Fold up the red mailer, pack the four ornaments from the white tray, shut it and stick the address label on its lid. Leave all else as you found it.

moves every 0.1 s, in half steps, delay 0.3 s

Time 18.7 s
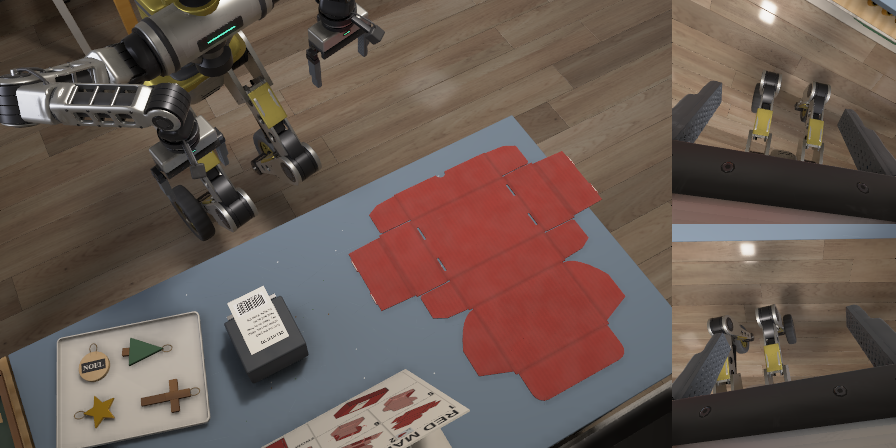C562 R427761417500600500424500435110e358719432 L495754477500600500424500435110e512711546

hold
B504500502
B514500506
B529500512
B542501518
B552501523
B559501526
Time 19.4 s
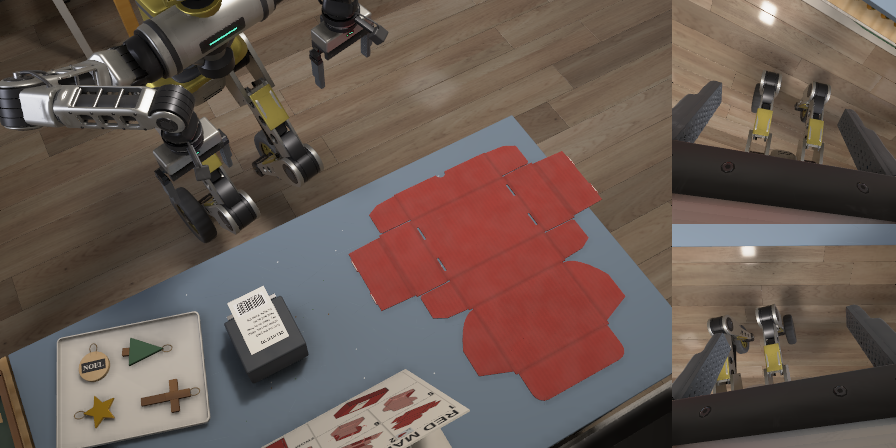C562 R431761414500600500425500434110e360719430 L497754476500600500425500434110e513711545

B562501527
B561502527
B556502525
B548501522
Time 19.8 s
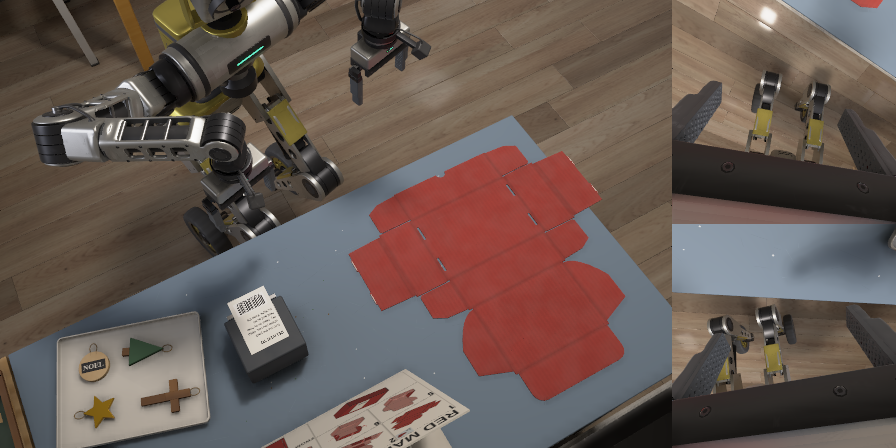C562 R458761397500600500430500428110e388719406 L520754463500600500430500428110e531711533

B537501517
B523500510
B509500504
hold
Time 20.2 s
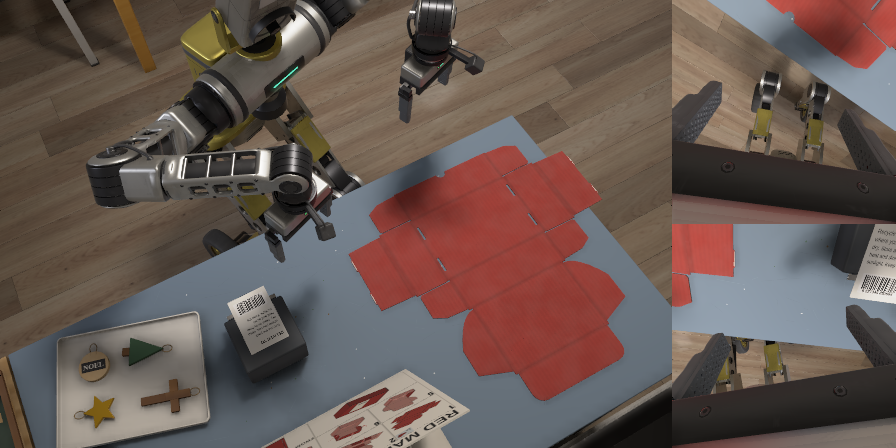C562 R480761385500600500435500424110e407719392 L537754455500600500435500424110e542711527

hold
hold
hold
hold
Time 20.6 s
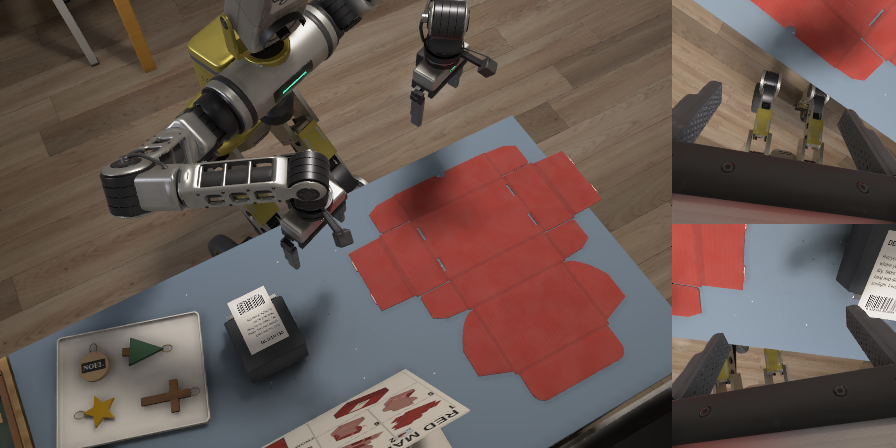C562 R484761383500600500436500424110e413719387 L541754454500600500436500423110e547711525

hold
R500492500e500492500 L500492500e500492500
R500480500e500480500 L500480500e500480500
R500466500e500466500 L500466500e500466500
R500456500e502458501 L500456500e500458500
R500446500e501452502 L500446500e498454499
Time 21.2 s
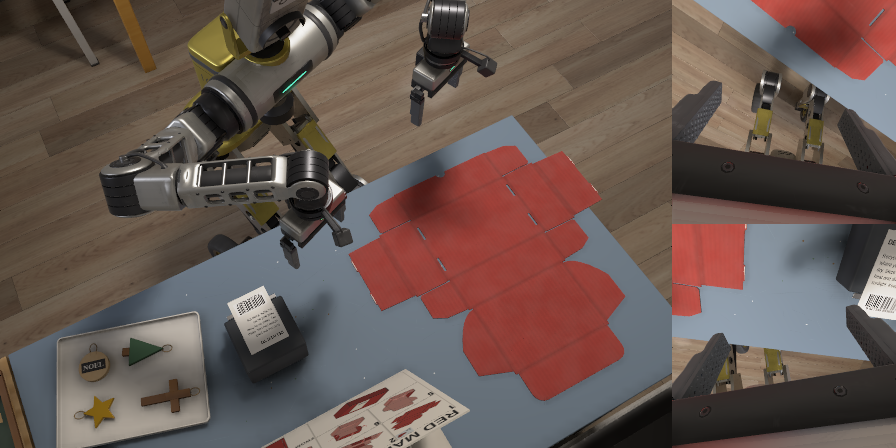C562 R484761383500600500436500424110e413718387 L541754454500600500436500423110e546711525

R500450500e501454502 L500450500e498456499
R500456500e500458500 L500456500e500458500
R500458500e500458500 L500458500e500458500
R500458500e500458500 L500458500e500458500
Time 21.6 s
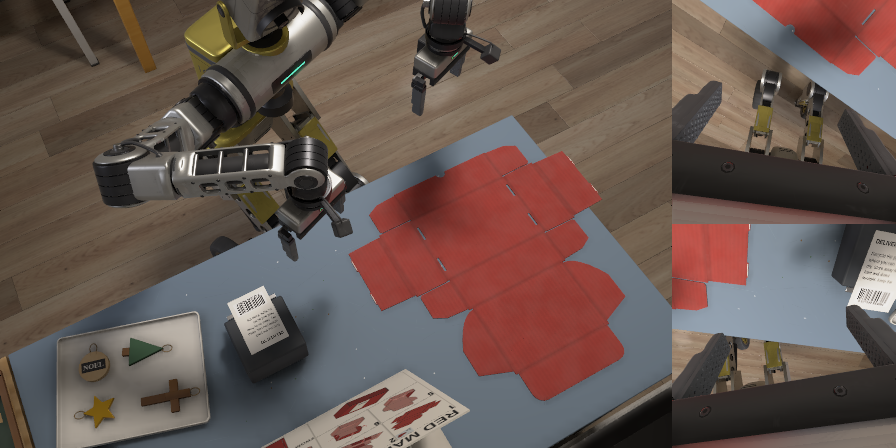C562 R484751383500600500435500424110e413710387 L541744454500600500436500423110e546703525

R500458500e500458500 L500458500e500458500
R500458500e500458500 L500458500e500458500
R500458500e500458500 L500458500e500458500
R500460500e500458500 L500460500e500458500
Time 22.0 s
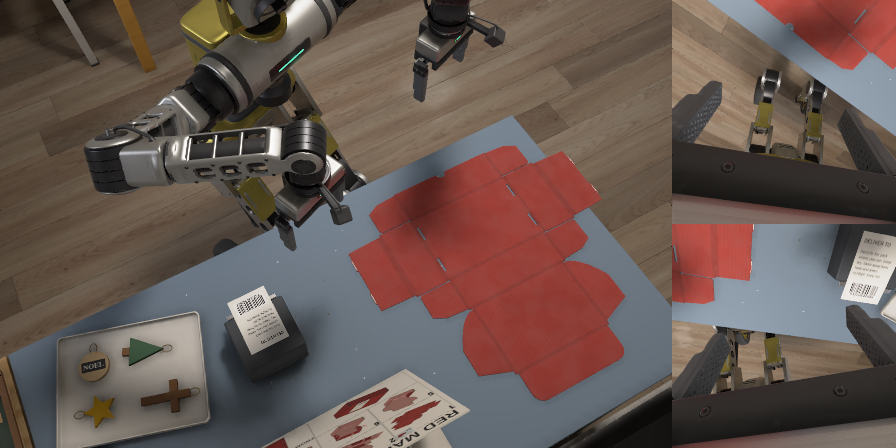C562 R484742383500600500436500424110e413700387 L541735454500600500436500423110e546693525

R500460500e500458500 L500460500e500458500
R500466500e499460498 L500466500e502460501
R500476500e497468495 L500476500e504466501
hold
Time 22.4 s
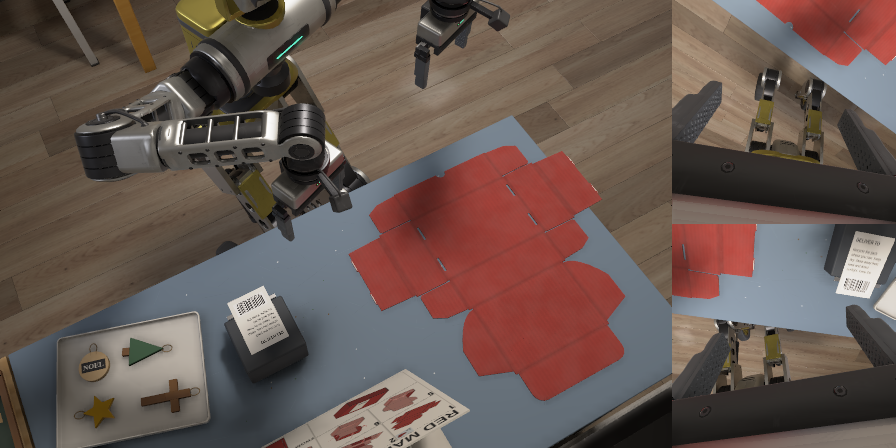C562 R484733383500600500436500424110e413691387 L541726454500600500436500423110e546684525

hold
R500500500
hold
hold
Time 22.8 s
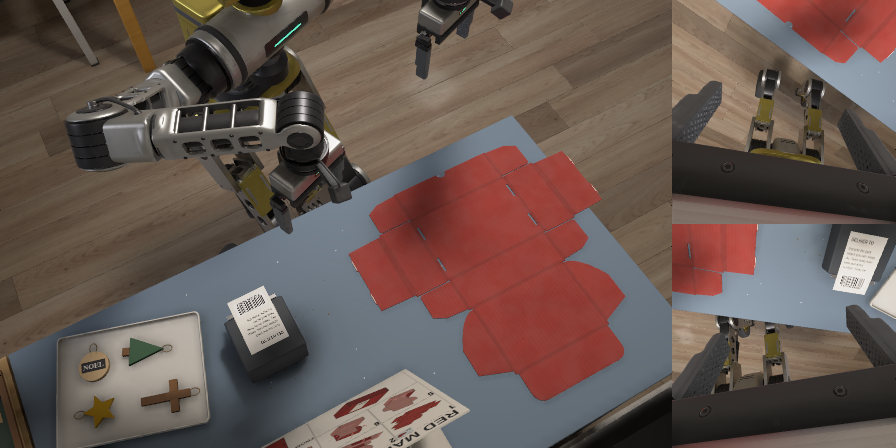C562 R484727383500600500436500423110e413685387 L541721454500600500436500423110e547677525

R495508505510518494460 L493514496494492513460
R491518510520538489460 L484532491488482530460
R488526513531556486460 L478542490482470543460
R489528518538566483460 L474542489480464550460
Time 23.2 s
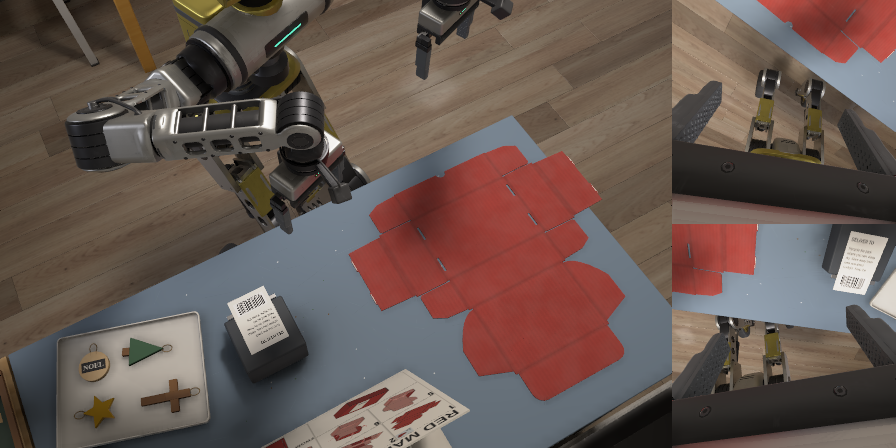C562 R484728383500600500436500424110e413685387 L541721454500600500436500423110e547678525

R492526521544570485460 L472538488483460555460e535550547
R496522522547570486463 L472530488485458556460e528548547
R500516521551570489500 L477522487489456555500
R505512520552568492500 L482516489491456556500
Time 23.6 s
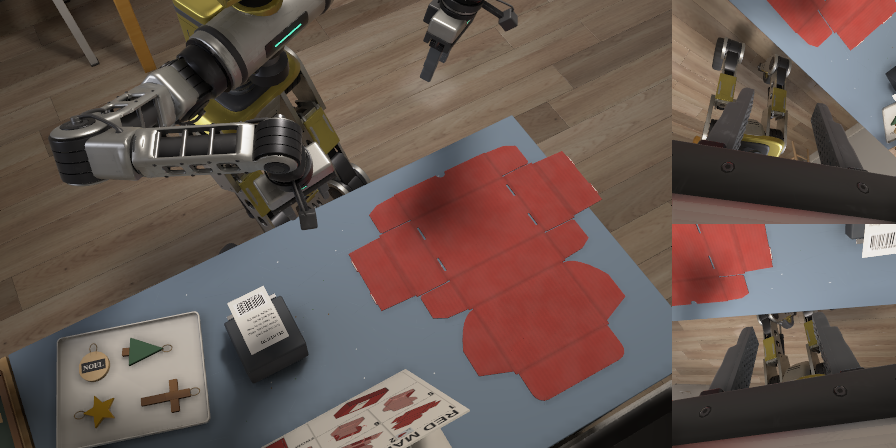C562 R482733387516596521411524461028e401694384 L535730452469594483460471413030e556689534

R509510519554564494500 L488510490493456554500
R512508518557562495500 L494506490495454555500
R513504514561560496500 L498504491497454555500
R516502511563558499500 L504504493500456554500e502538544
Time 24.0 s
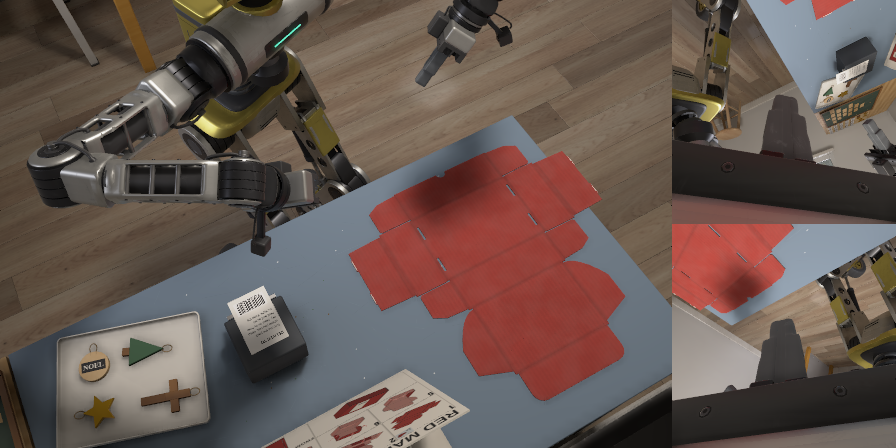C562 R482736391537585539407534513000e392703383 L531734449446576464499457410000e560697541

R516500509564556501500 L512502495502456554500
R517500507566552502500 L518502495504456555500
R517500505570550503500 L523506498505456555500
R518500503571546505500 L527508501508456554500
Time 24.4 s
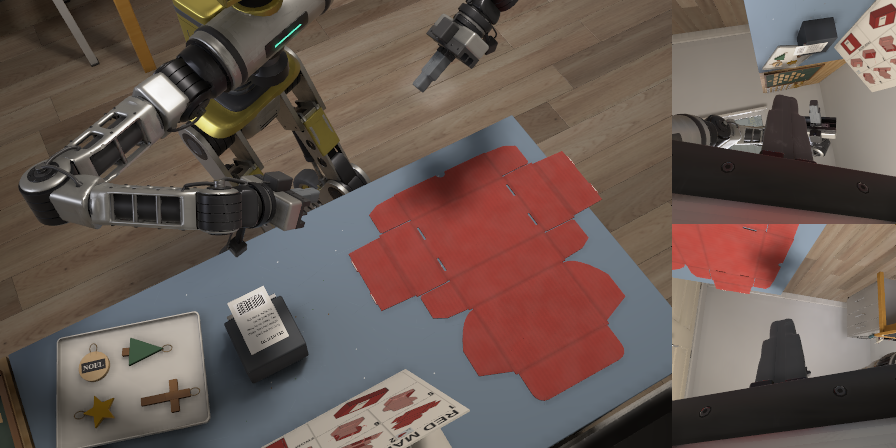C562 R485738394559563550426518565000e384717383 L531735447436550443545465418000e562707551

R518502501573542508500 L532512505510456555500
R518506501574540510500 L536516506510456555500
R518510501575538513500 L541520509510456555500
R518512501577534513500e486526515 L542524514510458555500
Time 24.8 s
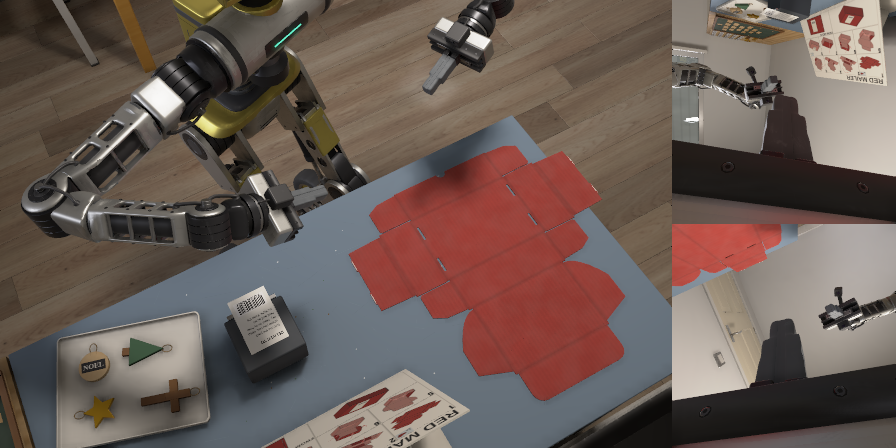C562 R489738395577538550455477586000e378731386 L535736447442528423579494438000e560715561

R520516503579532514500e486514513 L545528517512458555500
R520520503579530516500 L550532516512456553500
R519524505578526517500 L556534515512456553500
R519528507580522520500 L563538513515456552500
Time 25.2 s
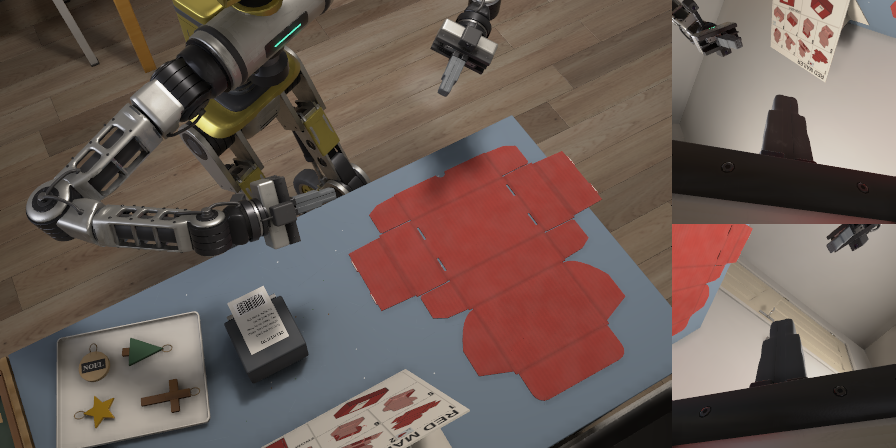C562 R493740395589516542485424563000e374740389 L545741449464513408588538471000e556724572

R522532510579520522500 L576538509515454552500
R522532510575520521500 L582536504514456547500
R519524507558516516500 L568528502511466536500
R513516504539510511500 L548518499506476524500
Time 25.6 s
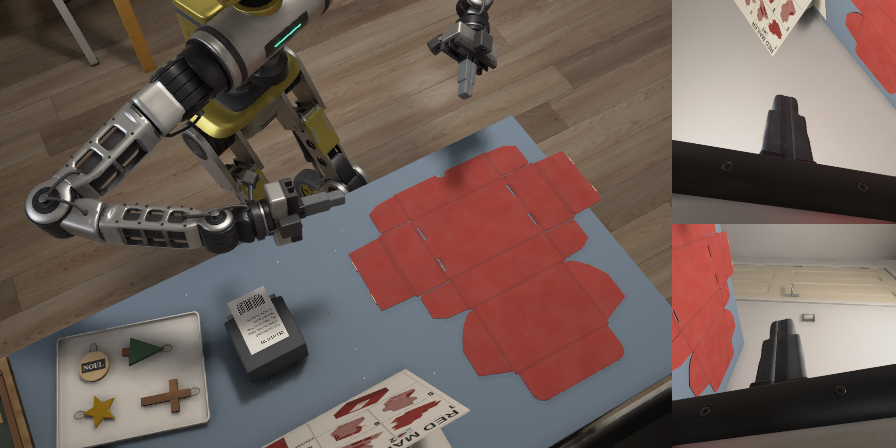C562 R497745396594508532502402518000e374740390 L556748452488513402573568500000e553728577

R510512501529506508500 L540512499505480518500
R510512501526506509500e511484491 L540514499506482516500
R510512501526508509500 L538510498504482516500
R510512501526508509500 L538512498504482516500
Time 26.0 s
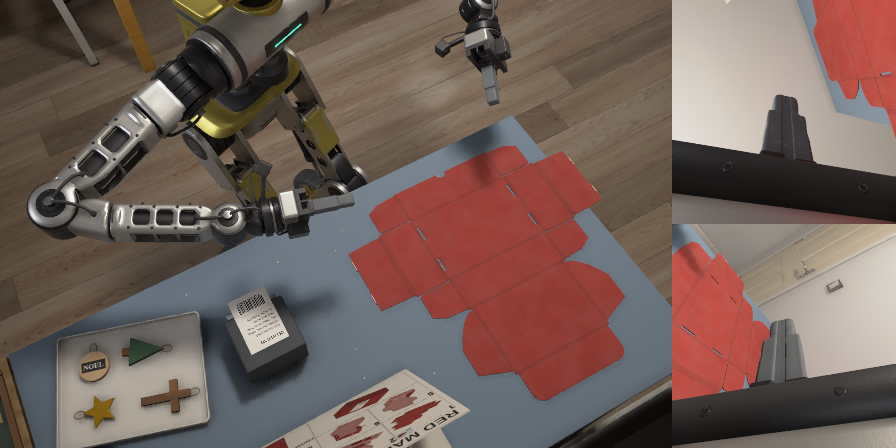C562 R501750398597507524514405473000e376738387 L570754453509520402549585521000e553728576

R513512499529508508500 L540512499506480516500
R515514498531508509500 L542512499505480518500
R515514498530508510500 L541514501505480518500e508500488
R516512496528506510500 L539514500503480518500
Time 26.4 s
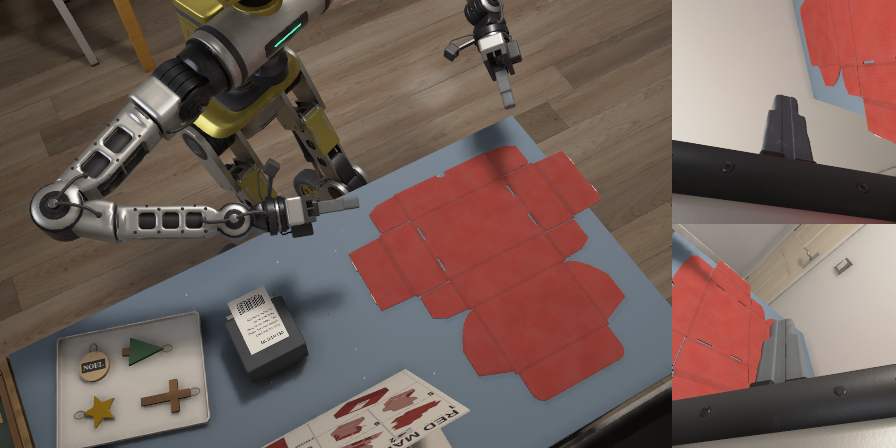C562 R503752398597509521518413453000e378736386 L578756452519525405534589530000e555727574

R516512496528508510500 L539514500503480518500
R518514497528508510500 L537512502503480518500
R518514497530508512500 L537512502504480516500
R518514497530508512500 L536512504504480516500
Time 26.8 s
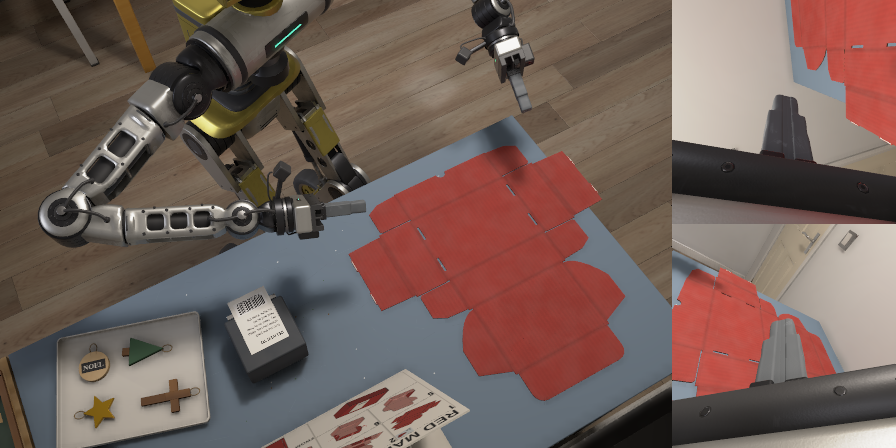C562 R506755397598511517520427434000e381739384 L587759452529532410517591537000e557726571

R518512497530508512500 L536514504505480518500
R519516497532508513500 L538514504505478520500
R531522500546514521500e538506482 L550522508505466528500
R543534510562518530500e554510476 L563532511506454537500
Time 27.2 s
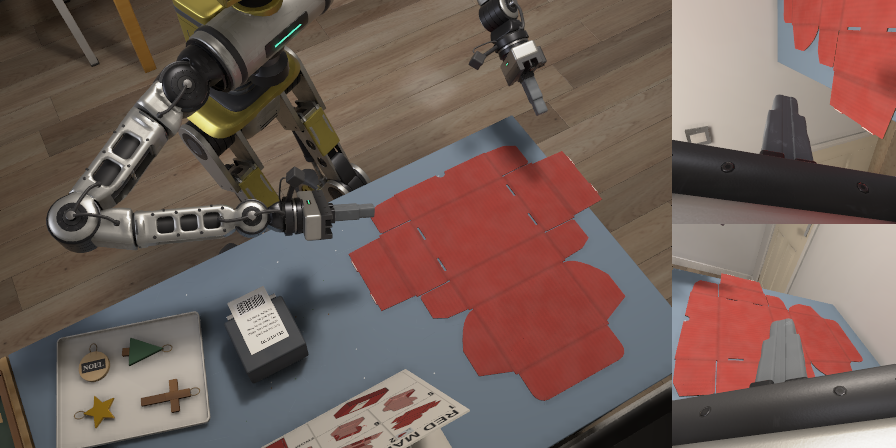C562 R511758397598516514521448417000e387738380 L596762453538539416498591541000e559725567

R547542519570518540500e568506473 L564536516509448544500
R543544526571518544500e575498475 L555534517508446546500
R535546539567520550500 L540534519506446545500
R527544547562522554500 L530532519507444543500e514480450
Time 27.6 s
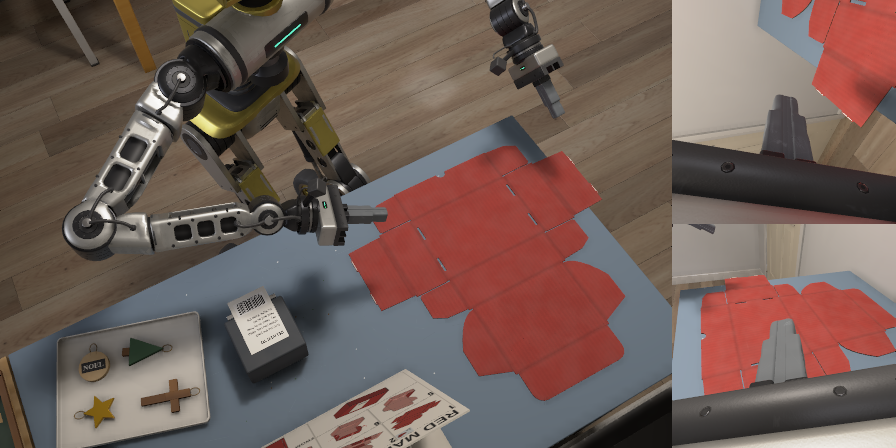C562 R518764398595529512517486402000e398739375 L608768455549553430465585540000e562722559

R515544550554524561500 L517532519509446544500
R503542549546526565500 L506526516509446544500
R489538547537530568500 L490526514510446546500
R475532539526536571500e585476501 L478522511510446546500
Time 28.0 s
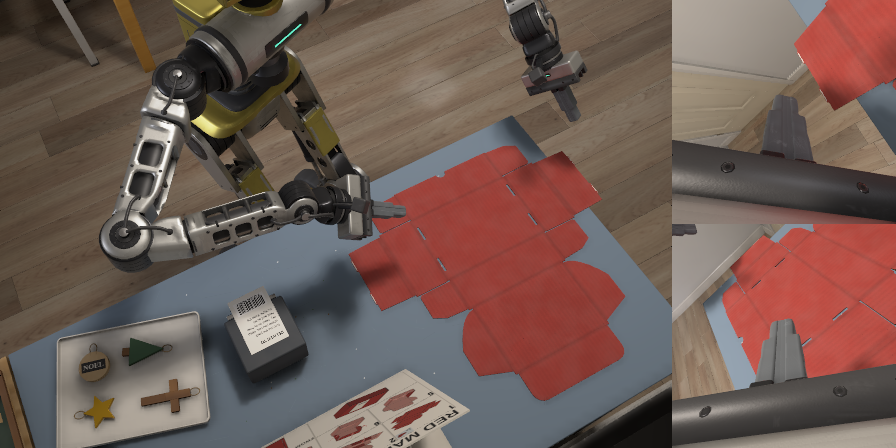C562 R525773405584552518500532405000e410739372 L615775458551571451430567525000e565720552

R461524527515540573500e580460503 L465516507512448547500
R450514515505544572500e576460509 L455510504512450545500e505492445
R448502502495546565500e565462512 L448504500515454544500e502492449
R448492492487544555500 L447496498514460541500e501492452
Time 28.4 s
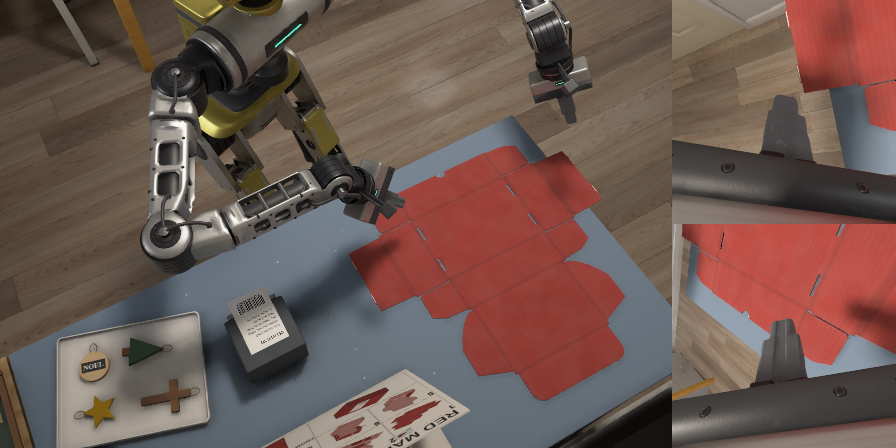C562 R523781414554581521459547422000e428736371 L614780461539589476408539495000e567718541

R454488487486536544500 L449494496513468535500
R462486487487530534500 L456492494511476528500
R477490494490518520500 L472496494506486516500
hold
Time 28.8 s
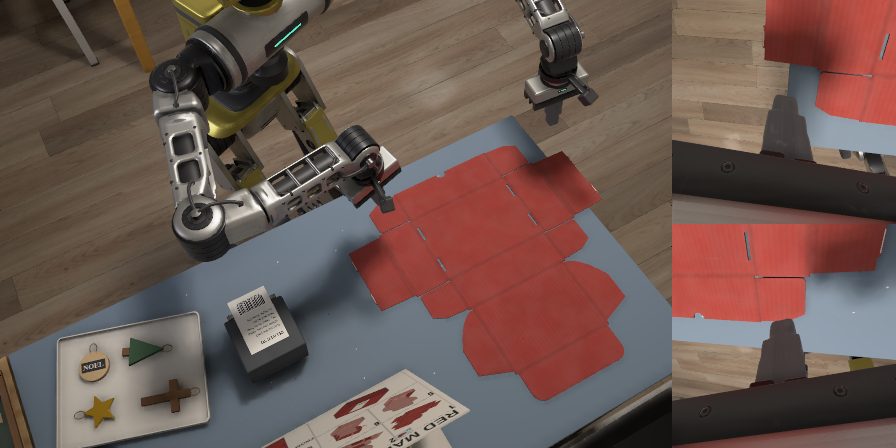C562 R511781415512599506418513445000e444726374 L602781462510599495408507462000e567716528

hold
hold
R502520501 L502518501500500500500
R504542501 L501540502
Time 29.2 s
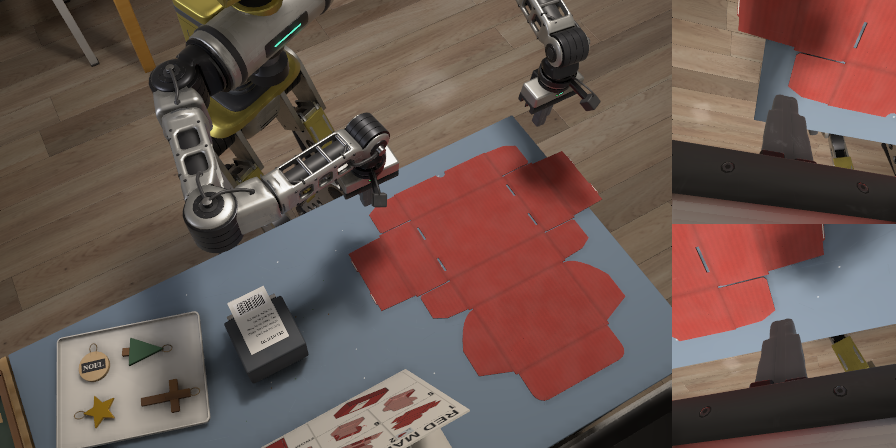C562 R507780414500600500411500454000e446724375 L597780461500600500411500454000e567716526

R506566502 L501566502
R507578504 L500580500
R505582504 L500582500e503532488
R503572503 L500572500e501524490
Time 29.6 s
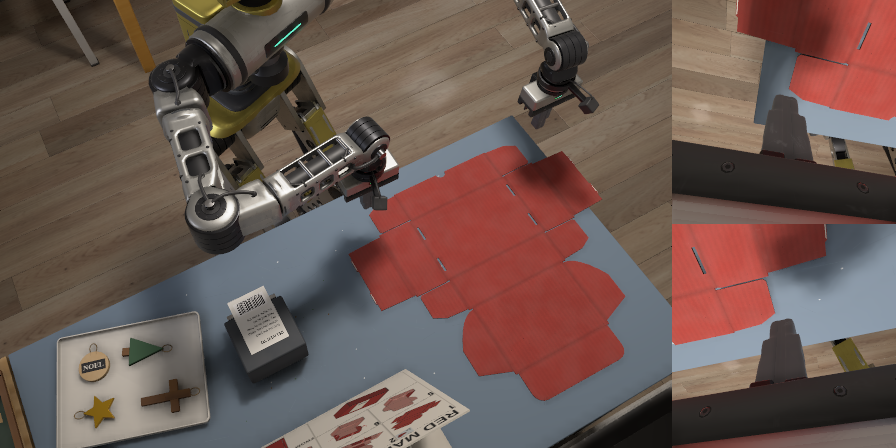C562 R507784414500600500411500454000e447726375 L597784461500600500411500454000e567718526

R502556501 L500556500
R500542500 L500542500
R500530500e505510504 L500530500
R500522500e502502501 L500522500
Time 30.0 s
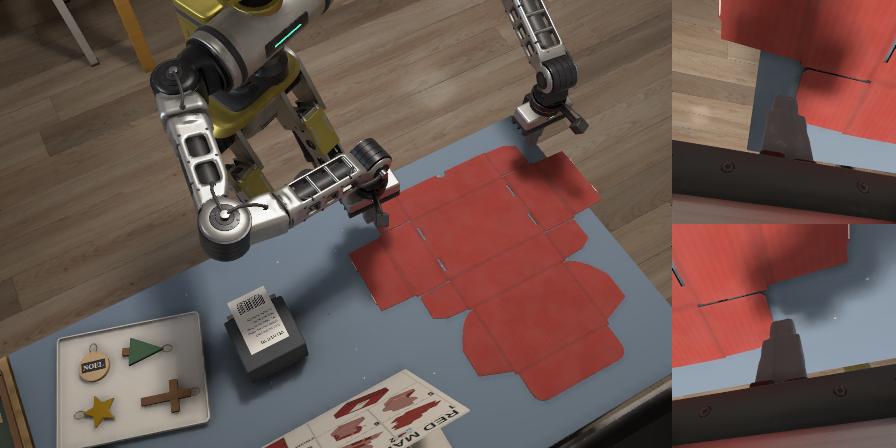C562 R508800415500600500411500454000e449735376 L598800461500600500411500454000e568725524

Re500502500 L500512500
R500508500
hold
hold
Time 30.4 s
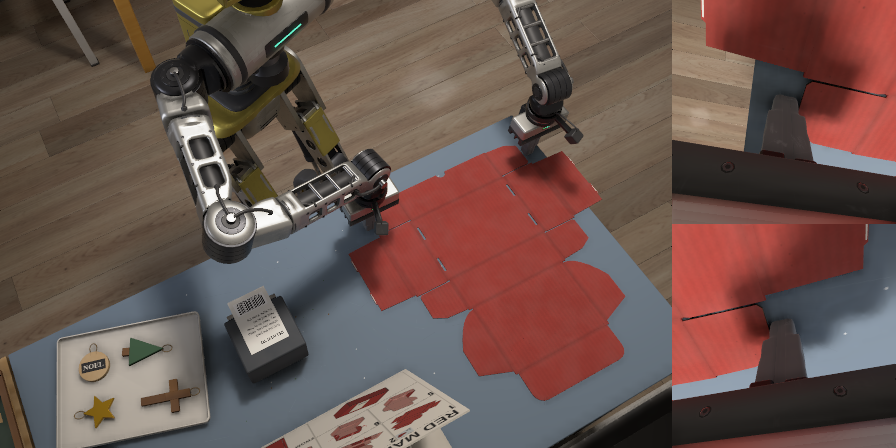C562 R508807415500600500411500454000e449737376 L597807461500600500411500454000e568728522

R503504503 L496504499
R507500504 L492500498
R511500507 L488500497
R511498507 L489498495
R511488507 L491488495
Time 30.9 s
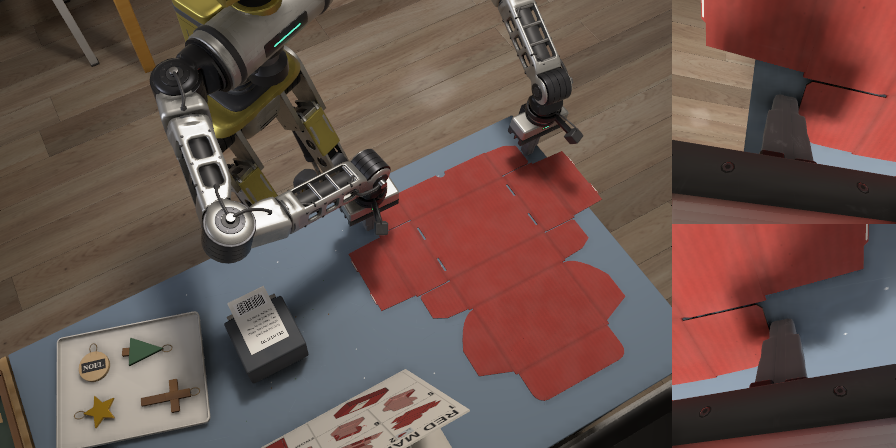C562 R508807415500600499411500454000e449737376 L597807461500600500411500454000e568728522

R511474507 L489476493
R514462508 L486464490
R518456509 L480458488
R522458510 L477460487
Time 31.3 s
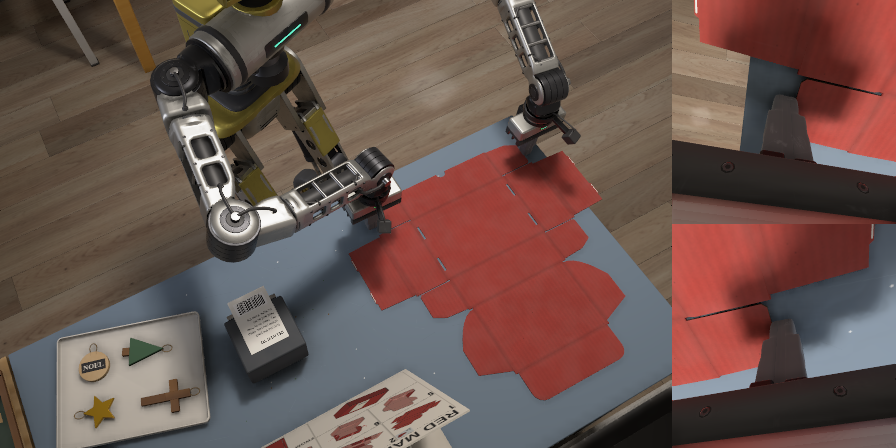C562 R510807415499600499411499454000e451737377 L596806461501600500411501454000e568727523

R520464510 L478468488
R504486501 L495488496
R486508492 L515510506
R477530487 L522532510e501512496
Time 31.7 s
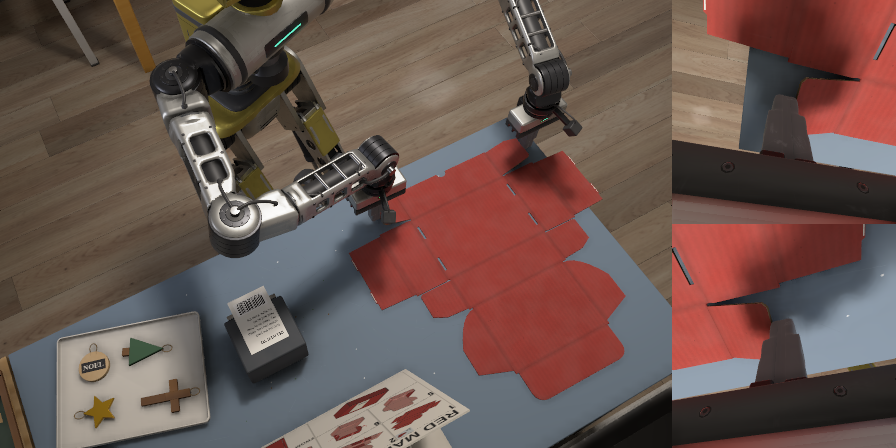C562 R512798417499600499411499454000e453734377 L594798460501600500411501454000e568723524

R482544491 L518544509
R493544496 L507544504
R502532501 L498534499
R507516504 L491516495
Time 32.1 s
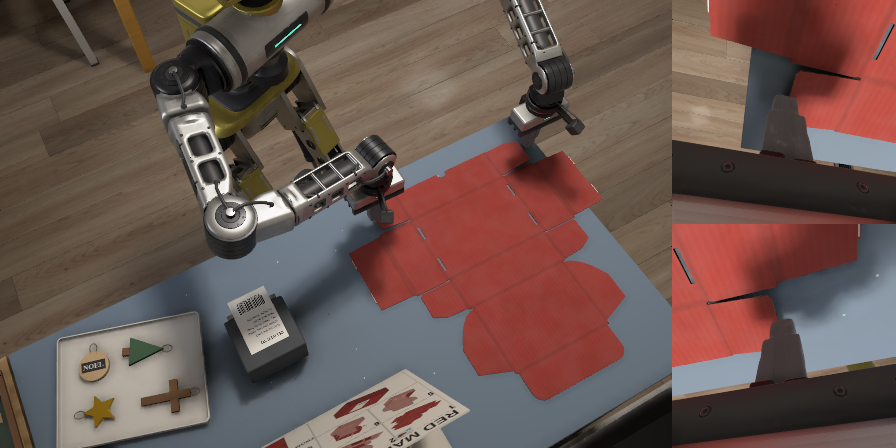C562 R509800415500600500411500454000e450736376 L596800461500600500411500454000e568725523

R511504507501500498500e508496502 L489502495499500502500
R512486508507500489500 L488486492495500509500
R518470509512500480500 L482472491488500520500
R525462513514500473500 L473464484486500527500
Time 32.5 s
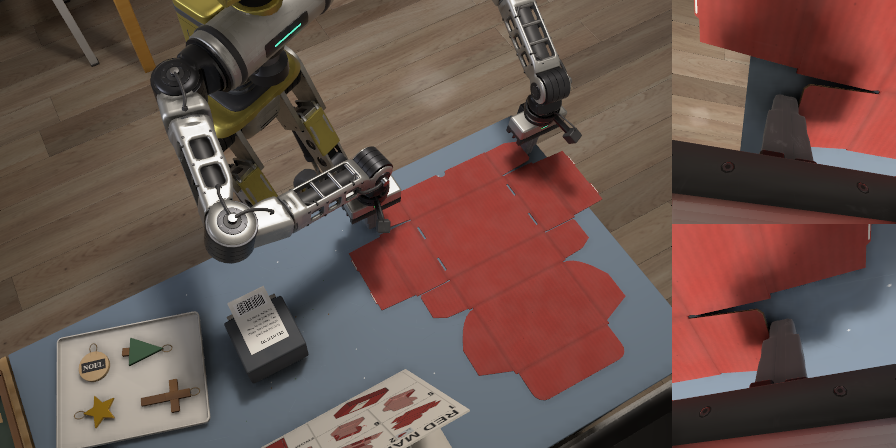C562 R510806415500600500411500454000e450738376 L596806461500600500411500454000e568728523

R534460518515500469500 L466462482485500531500
R544462522517500469500 L456466478483500531500
R551468526516500471500 L449472474485500531500
R553476527512500478500 L449476474490500522500e500498500
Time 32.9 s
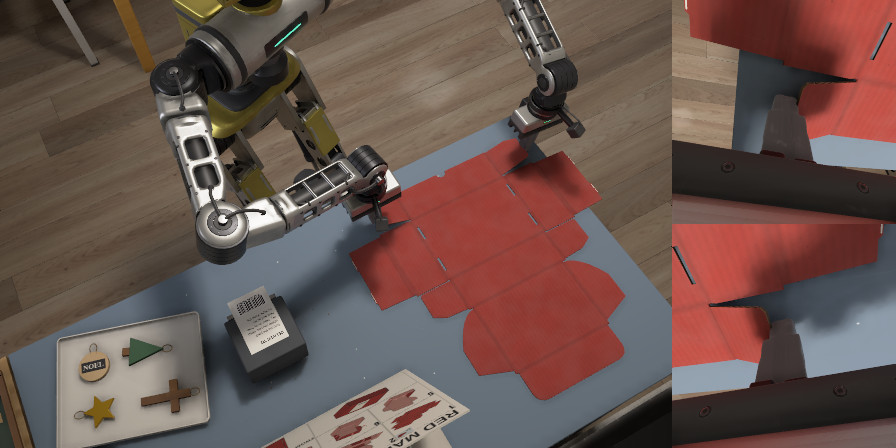C562 R512801417512599506412513454000e446737375 L594801459489599494412487454000e568728525

R551482526506500485500 L449482474492500512500e501490498
R551496526 L449496474e501498498
R551510526 L449510474e500502494
R547524523 L455522475499500502500
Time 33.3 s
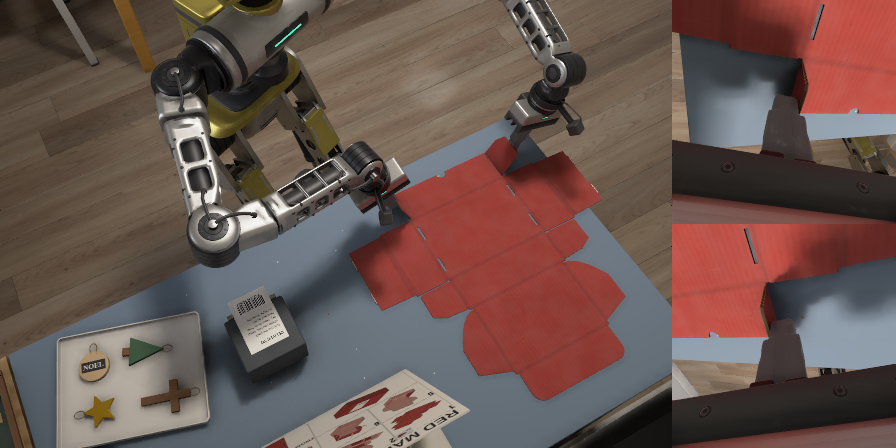C562 R522795422531594516417535457000e444738374 L584795454469594484417465457000e569728526

R540532521 L460530479
R529536516 L469538483
R522536512 L478538488
R513530506e514512510 L487530494
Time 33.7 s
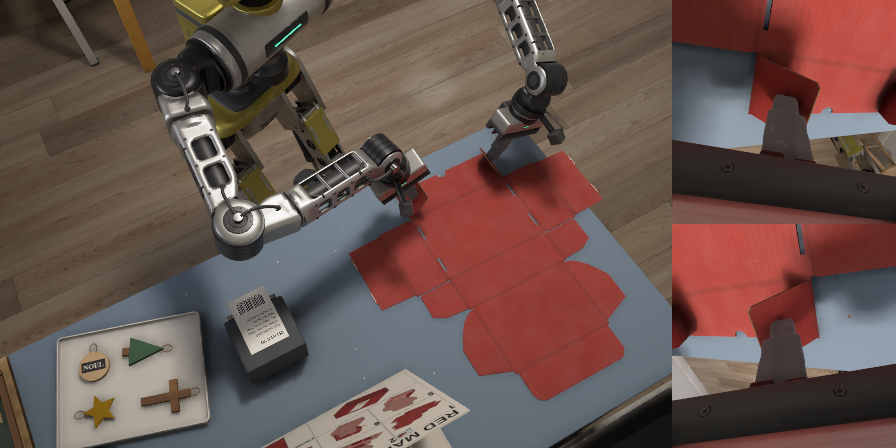C562 R534797428533593517418537457000e456741380 L572797448467593483418463457000e568729524

R504520501e503504503 L492520498
R493510496500496500500e493500496 L485512500500496500500
R479506492500490500500 L472506503500490500500
R463504485500482500500 L451504505500484500500
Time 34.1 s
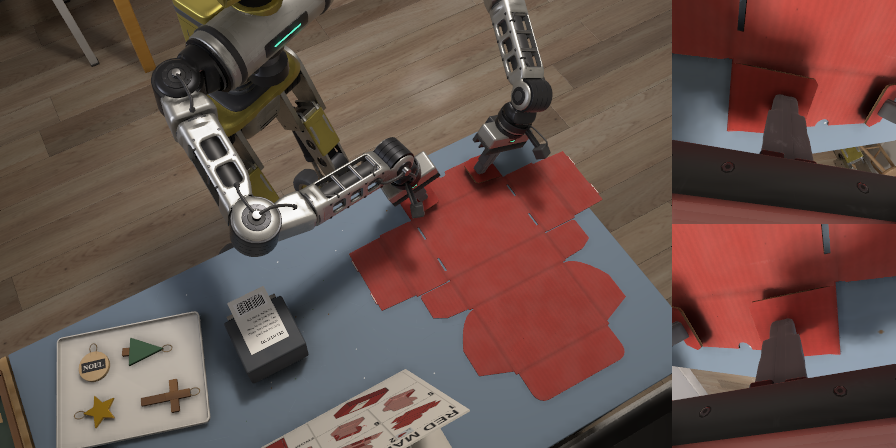C562 R538803430533593517418537457000e459743382 L568803446467593483418462457000e568732522

R448504479500476500500 L432504504502478501500
R437504474500472500500 L416504504502472501500e500482516
R433504471500470500500 L410504502499468502500e500478508
R437504472499470502500 L415504501499470502500
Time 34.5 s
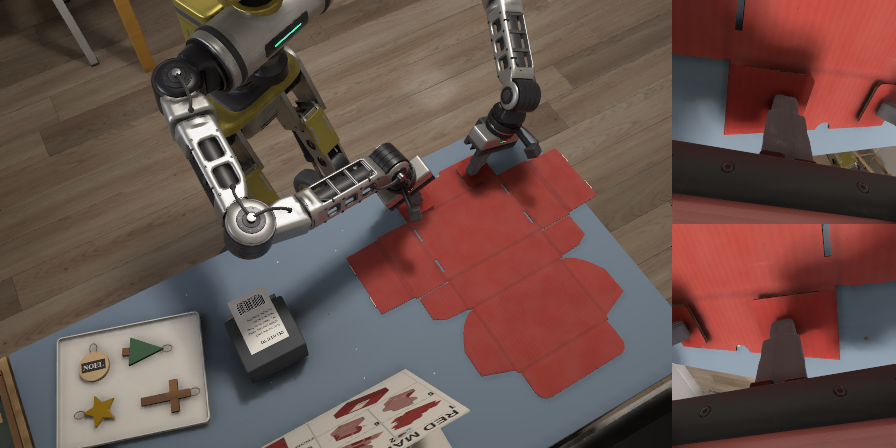C562 R532804428532593520422538449000e453743378 L561804446469593479422463450000e569730526

R447504475499474502500 L423504500501474502500
R462504481499480502500 L442504501501480502500
R475500487499486502500 L463502500502488501500
R484486489 L484486504502494499500
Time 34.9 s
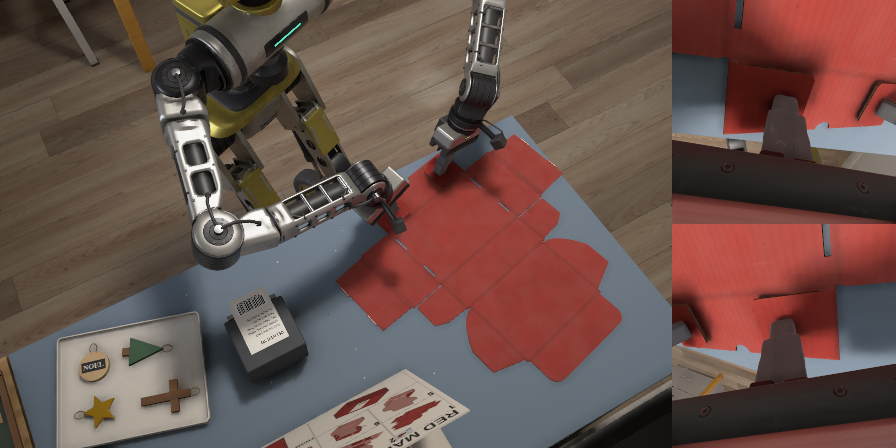C562 R520804423528593526433538436000e443742374 L545804446473593473433462436000e569727527

R489466489495498503500 L500468506505498497500
R488450484487500511500 L513450514511500491500
R483442479478500519500 L519440522521500483500e491444489
R478434473475500522500e526440503 L524434527527500478500e486432484
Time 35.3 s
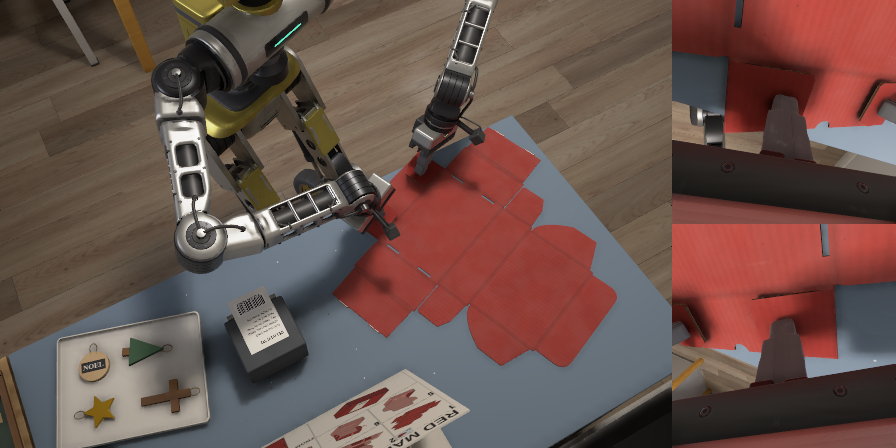C562 R514802419524593528440537429000e436740373 L537802447477593472440464429000e568723526

R479434465473500522500 L530434527527500478500
R501456442479500515500 L558456508517500482500
R531482419486500505500 L585482484506500487500
R545496406492502500500 L599496471500500492500
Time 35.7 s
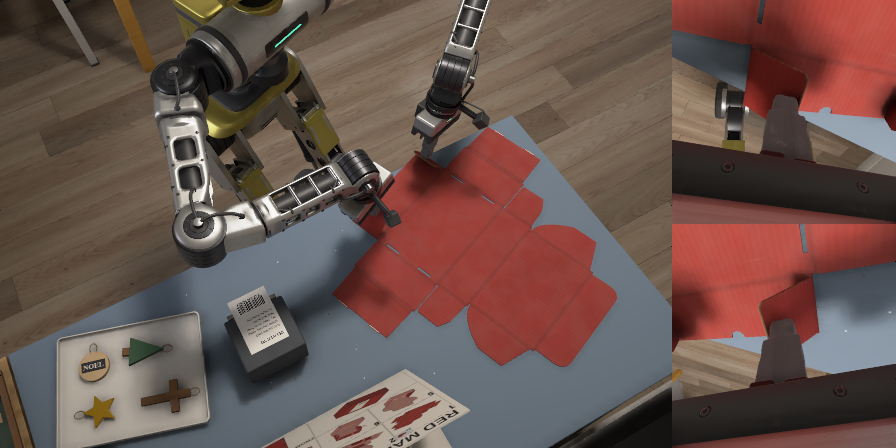C562 R510791415513598516437521425000e440732373 L540791451487598484437480425000e567714525

R546498407492502498500 L599498471500500492500
R546500409490500497500 L599502471500500492500e499508473
R546506409490500497500 L599506471501500490500
R544514408492500498500e525502509 L599512471499500489500
